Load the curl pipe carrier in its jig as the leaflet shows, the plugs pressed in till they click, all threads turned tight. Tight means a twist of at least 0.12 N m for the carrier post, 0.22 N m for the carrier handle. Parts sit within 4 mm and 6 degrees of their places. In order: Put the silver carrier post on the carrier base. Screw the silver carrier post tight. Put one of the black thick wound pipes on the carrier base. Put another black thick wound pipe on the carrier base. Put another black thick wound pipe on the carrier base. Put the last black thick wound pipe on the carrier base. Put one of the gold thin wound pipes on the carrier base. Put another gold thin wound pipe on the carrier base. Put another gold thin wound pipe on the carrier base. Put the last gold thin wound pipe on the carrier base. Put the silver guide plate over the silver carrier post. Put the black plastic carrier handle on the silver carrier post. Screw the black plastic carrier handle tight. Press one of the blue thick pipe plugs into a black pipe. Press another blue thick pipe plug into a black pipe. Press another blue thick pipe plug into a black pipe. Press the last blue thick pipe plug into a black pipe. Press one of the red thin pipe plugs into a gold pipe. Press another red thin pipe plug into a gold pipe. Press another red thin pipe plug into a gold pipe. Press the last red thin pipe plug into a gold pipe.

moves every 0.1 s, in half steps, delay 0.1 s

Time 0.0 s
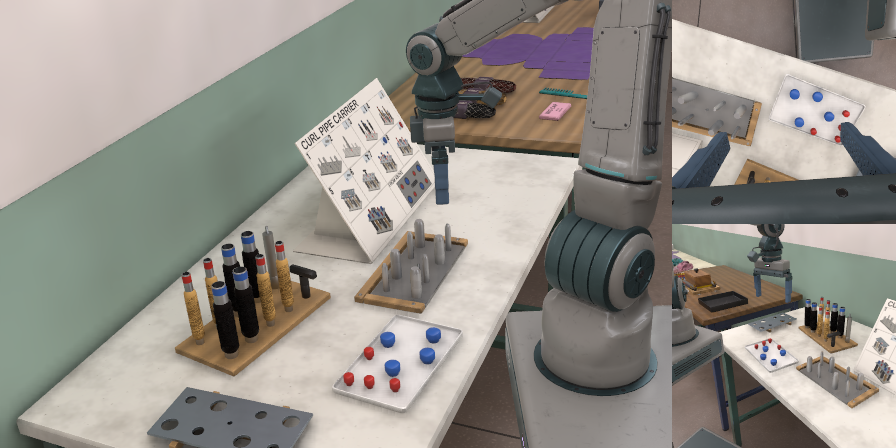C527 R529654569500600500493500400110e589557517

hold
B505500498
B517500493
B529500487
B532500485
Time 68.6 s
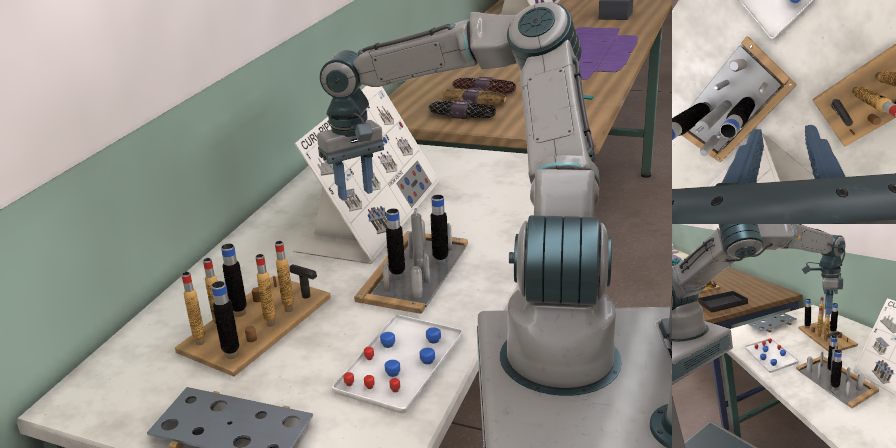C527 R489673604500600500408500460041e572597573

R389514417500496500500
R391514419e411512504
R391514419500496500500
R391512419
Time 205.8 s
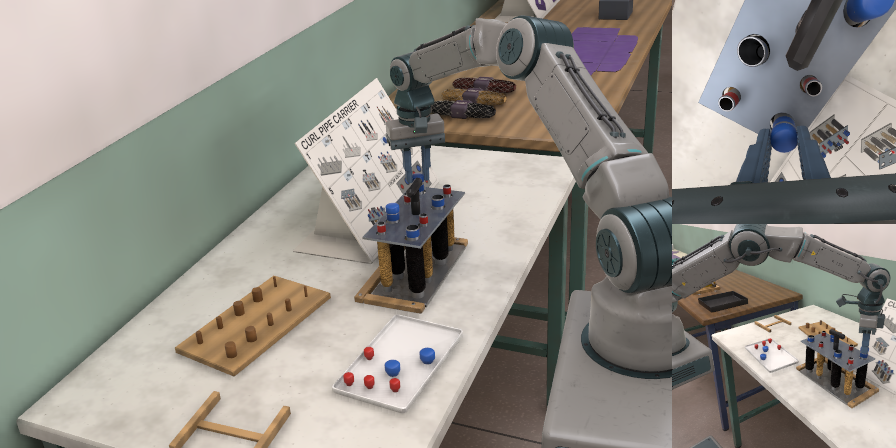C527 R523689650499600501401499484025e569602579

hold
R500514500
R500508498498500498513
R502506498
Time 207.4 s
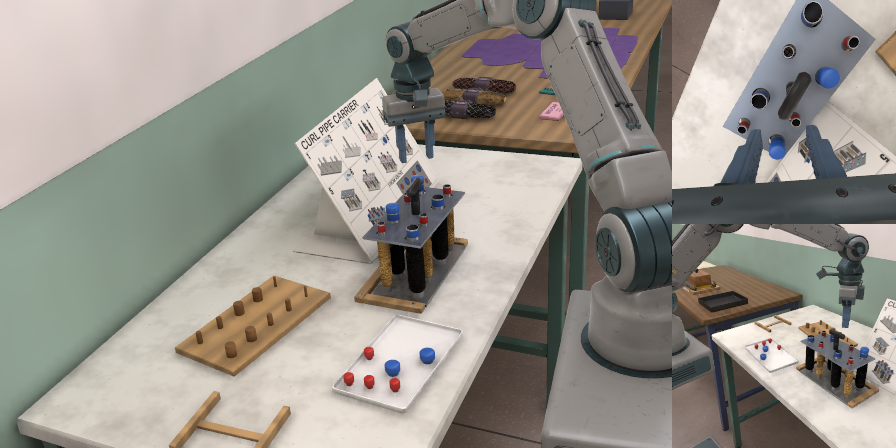C527 R522670626500600501402500479043e574578561

R492542378498494500500
R492544376498494500500e504462452
R492544376500492500500e501468454
R494544378500492500500
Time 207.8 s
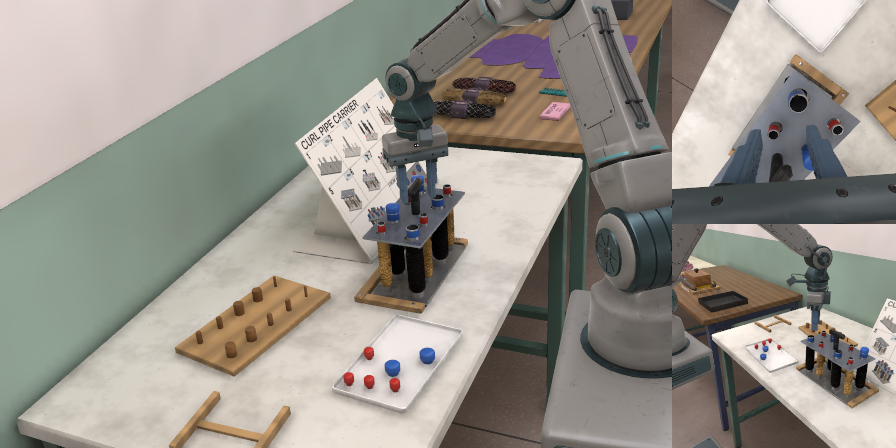C527 R521679599500600501403500474043e574569550

R494542378498494500500
R494542380498494500500
R492544380500494500500
R492548380500492500500
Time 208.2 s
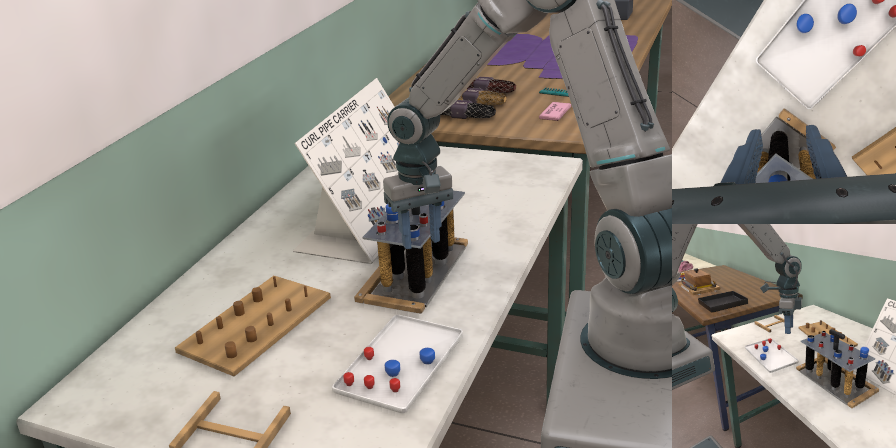C527 R520687576500600501404500470043e572566543

R493556386498492500500
R495570403498494500500
R495582421500496500500e435526509
R496582447
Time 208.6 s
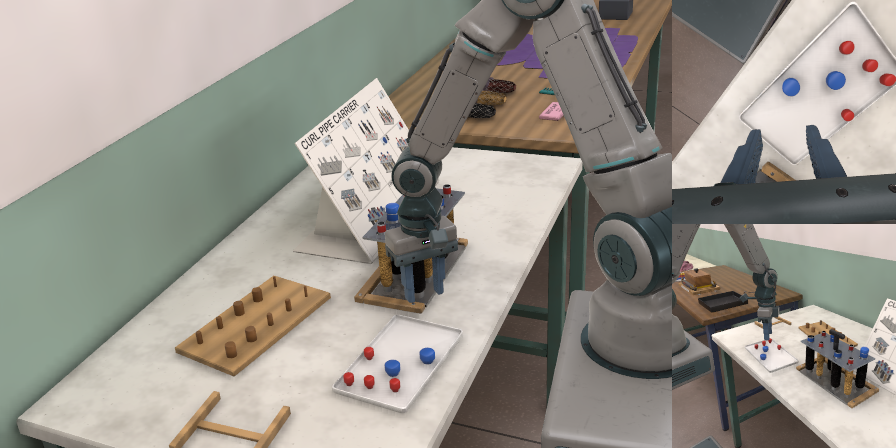C527 R518703552500600501406500465043e560567539

R497572471
R499550490
R500530498
R500514500
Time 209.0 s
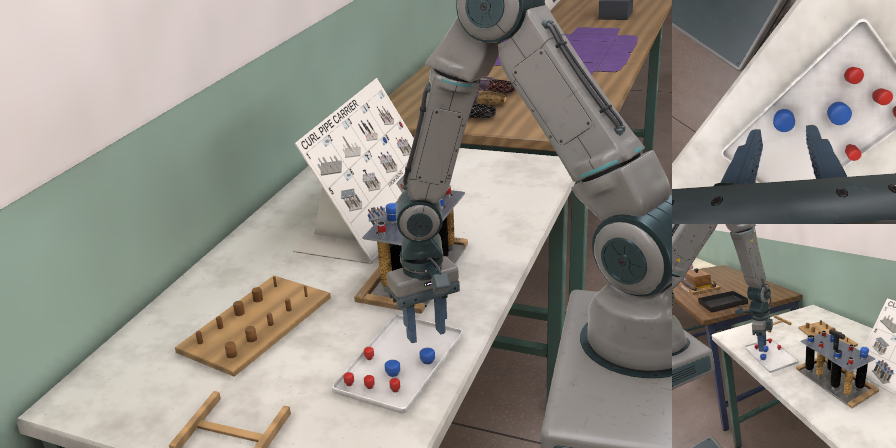C527 R518714548500600501406500465043e550572541

hold
hold
hold
R500510502
R500524502
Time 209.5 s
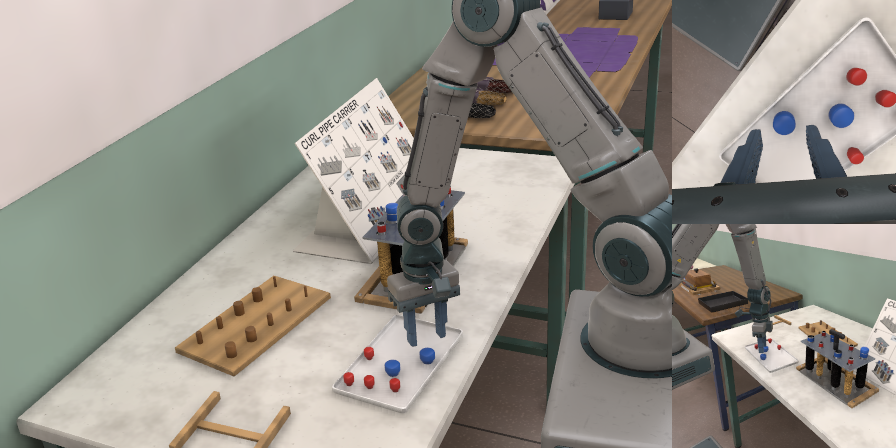C527 R518715548500600501406500465043e547574541

R500536502
R500538500
R500530500
R500518500
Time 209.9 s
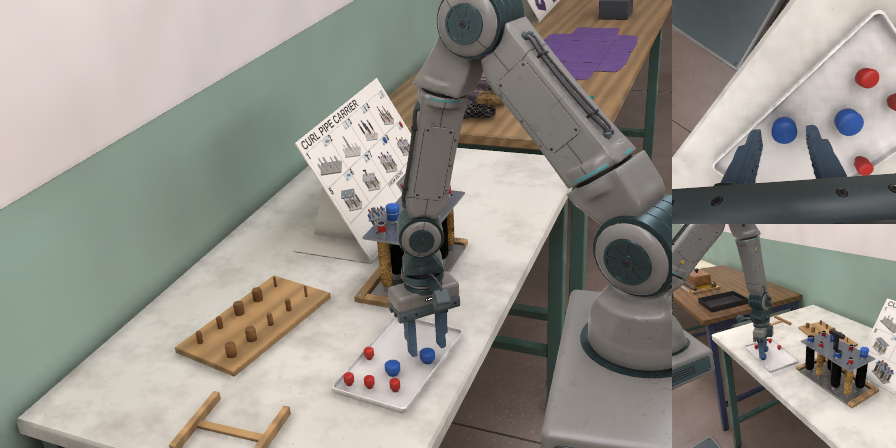C527 R518722548500600500406500465043e542578542

R500510500
hold
hold
R500500500500500500460
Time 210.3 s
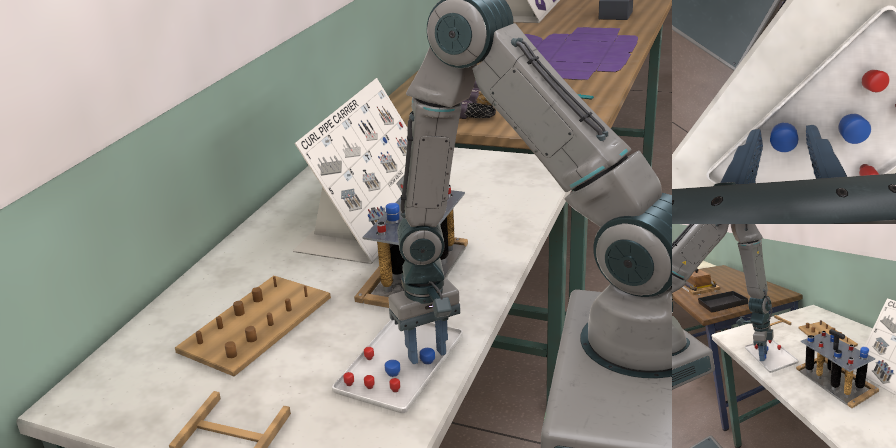C527 R518725548500600501406500465043e539580542

R500500500500500500460
R500500500500500500474
hold
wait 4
R500486500
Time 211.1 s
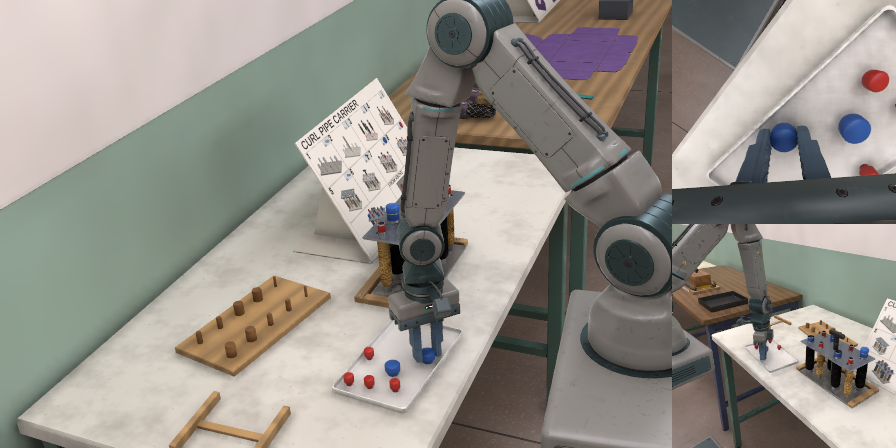C527 R518725548500600501406500465025e539580542

R500466502
R503436512
R507412529500498500500
R512404556498488500500
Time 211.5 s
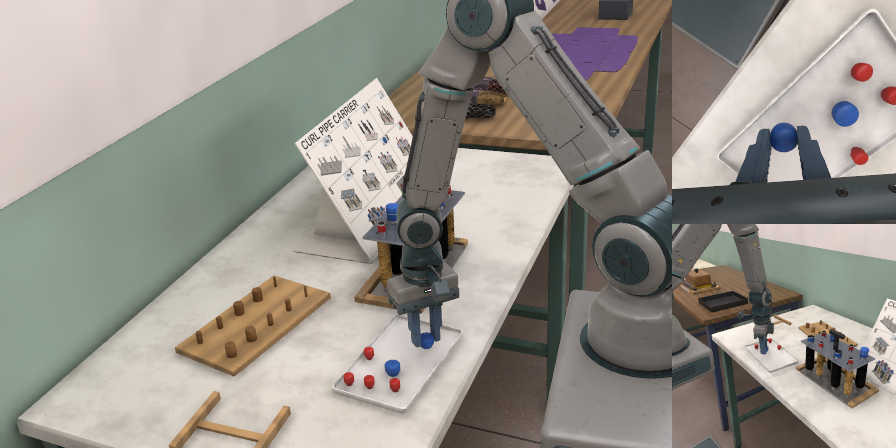C527 R518715550500600501406500465025e546575542

R515408580498478500500
R517420599498474500500e592482523
R520432607500474500500e576494525
R521444615500478500500e557504531
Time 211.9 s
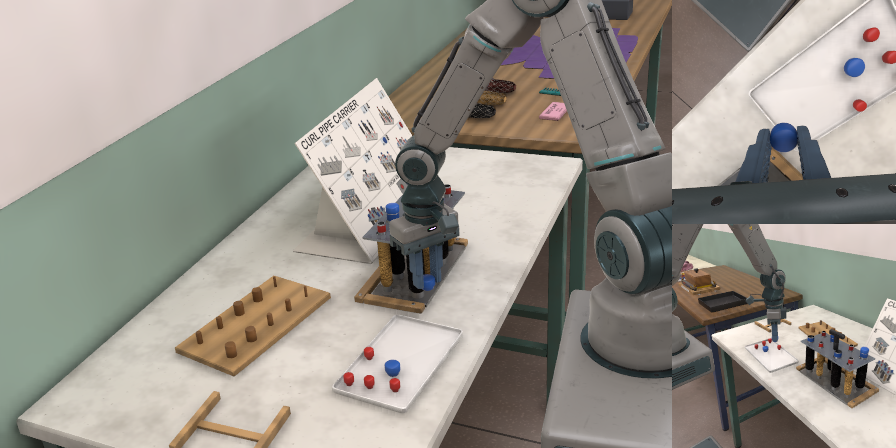C527 R521696568500600500413500451025e568567544

R520452619500480500500e544512533
R520458619500480498500e536520538
R520460619502480498500e531526542
R520462621502482500500
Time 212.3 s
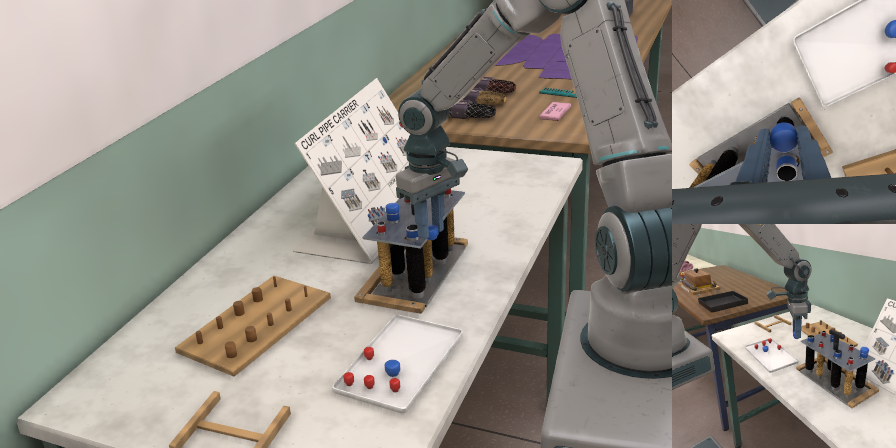C527 R525686593500600500422500438025e579570552

R522466623500482500500
R520474619500478500500
R519482611502476500500
R514494586502476500500
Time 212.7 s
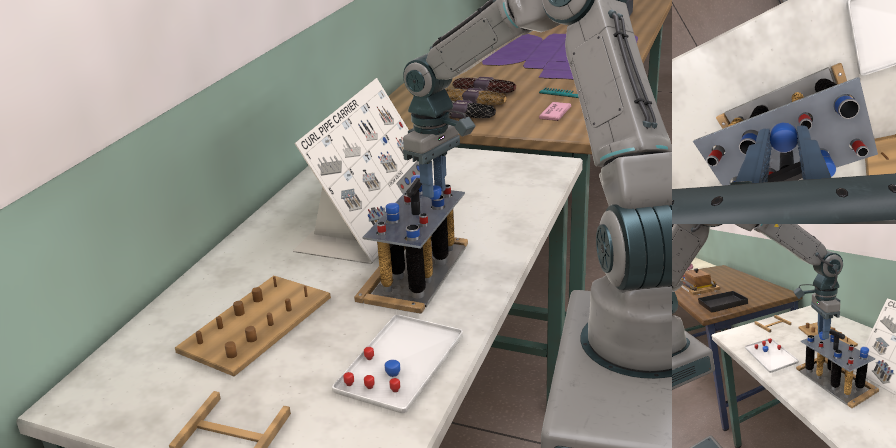C527 R530679619500600500432500427025e584577562

R511504558500480500500
R506514533500488500500
R502516516
R500512504
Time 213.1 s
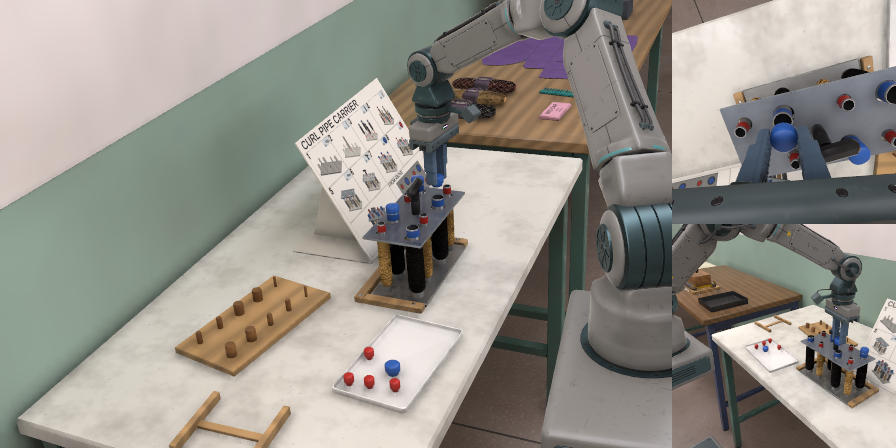C527 R532681630500600500441499419025e585585569

R500502500502500500500
hold
hold
R498514500
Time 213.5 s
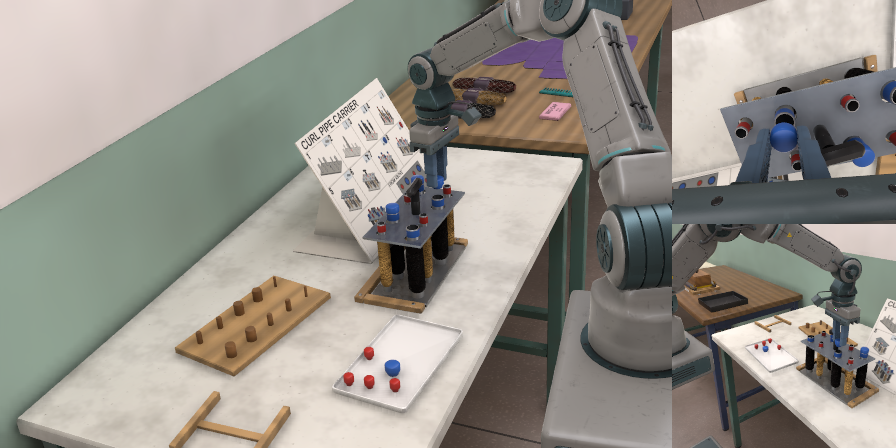C527 R532681631500600500442500419025e584585570

R498526500e503514510
R500528498
R502526498
R500524498
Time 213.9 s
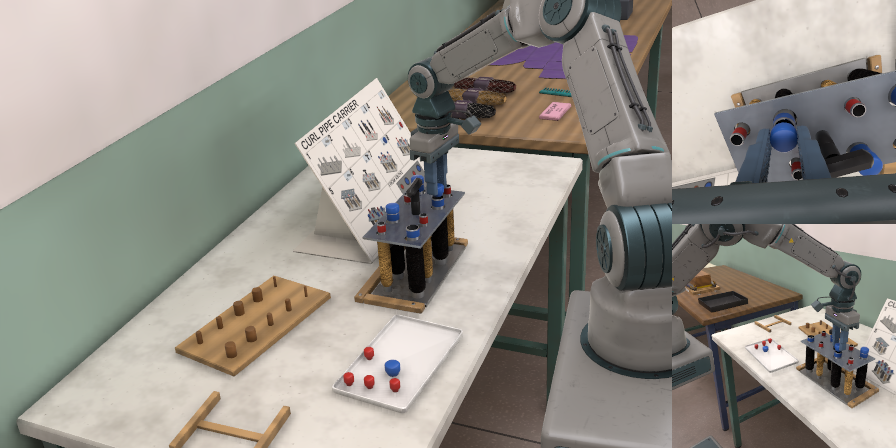C527 R532687631500600500442500419025e585588572

R498524500
R500530500
R500534500
R500534500
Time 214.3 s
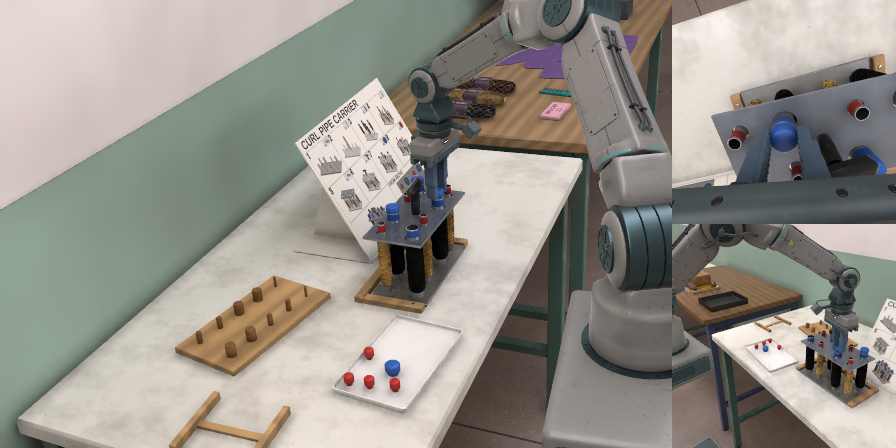C527 R532688630499600501441501419025e584588572

hold
hold
R500514500
R500504500498500500513
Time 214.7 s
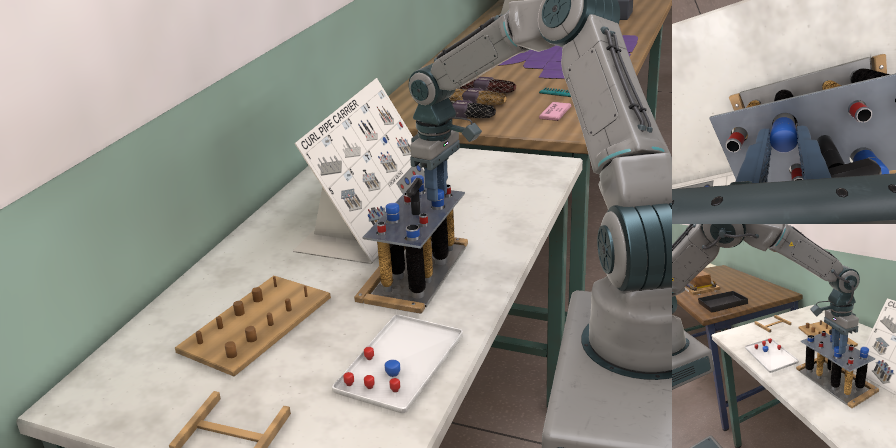C527 R532689631499600501441501419025e584589572

R500502500
hold
hold
R500496500
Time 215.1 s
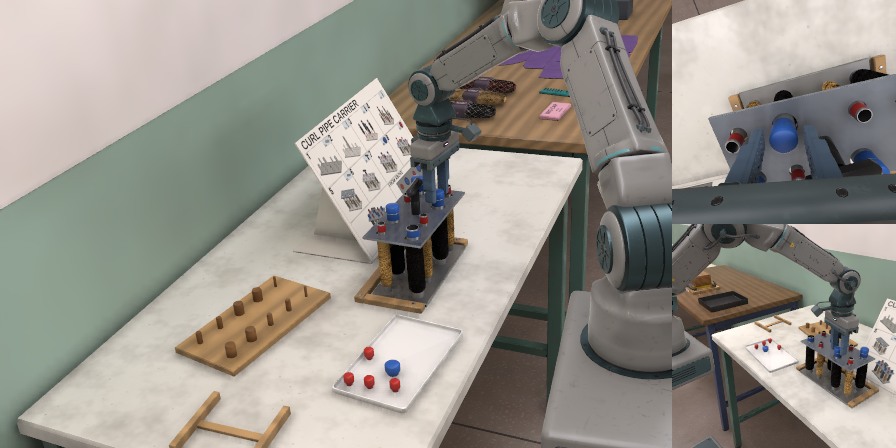C527 R532689630499600500442500419038e584589572

R500484500
R500466498
R497438488
R491422471500500500505
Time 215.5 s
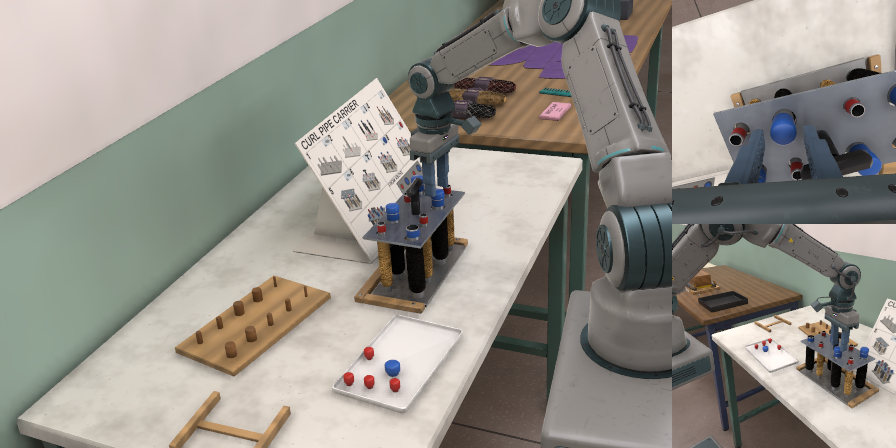C527 R531682630499600500441500419038e585585569

R479438435e503450454
R467474404e498452451
R462512391e487460456
R462538389e478472465
